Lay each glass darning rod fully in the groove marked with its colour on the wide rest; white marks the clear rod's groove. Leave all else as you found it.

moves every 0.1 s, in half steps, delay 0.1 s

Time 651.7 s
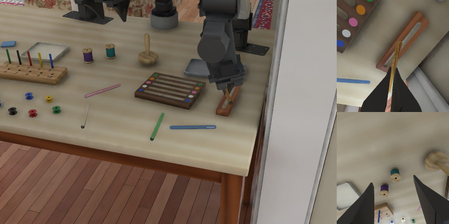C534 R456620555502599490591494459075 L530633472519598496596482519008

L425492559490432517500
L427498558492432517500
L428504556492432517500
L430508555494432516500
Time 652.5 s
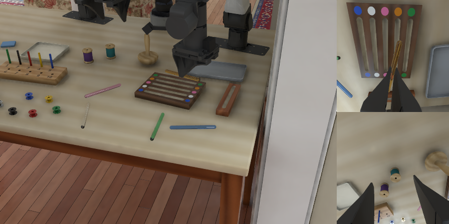C534 R456620555502599490591494459075 L504633493505600501549497587008

L478518517500478506500
hold
hold
L498500501
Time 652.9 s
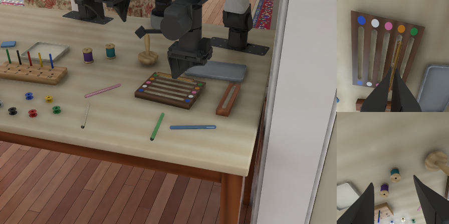C534 R456620555502599490591494459075 L500636495503600501537498593008

hold
L498502501
L497510503
L497516503
L497518503
L498516501
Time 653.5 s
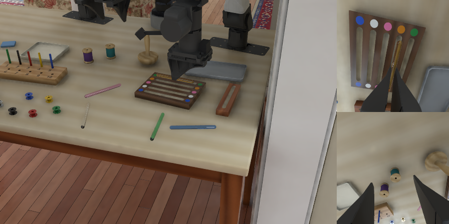C534 R456620555502599490591494459075 L500638496502600501537498593008

L498514501
hold
hold
hold
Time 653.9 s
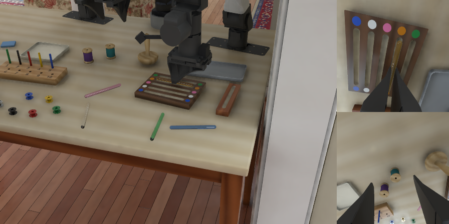C534 R456620555502599490591494459075 L500640496502600501537499593008

L498502501500500500517
hold
hold
hold
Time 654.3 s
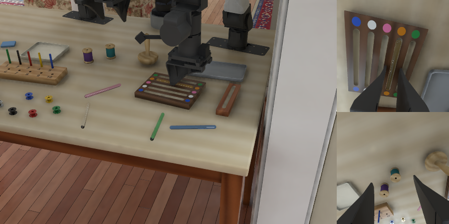C534 R456620555502599490591494459075 L500640496502600501537499593025

L499492496500498500500
L500476494
L504460478498494501500
L511452457498488501500
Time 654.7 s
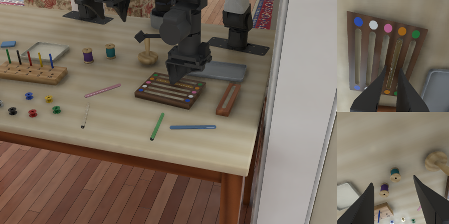C534 R456620555502599490591494459075 L500639495502600501536498593025

L518454432496482501500
L524464414496476501500
L525478406496474501500
L526494401496472501500
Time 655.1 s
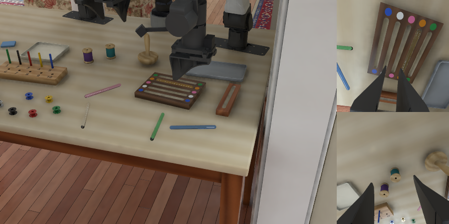C534 R456620555502599490591494459075 L502630484501600499527501596025

L527504397496472501500
L528508394496472501500
L526514401496474501500
L524520414498478501500
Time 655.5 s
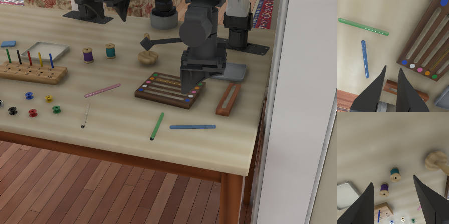C534 R456620555502599490591494459075 L507630464501600496509504600025

L518524432498482501500
L512526453498486501500
L509522473
L504514486500496500500
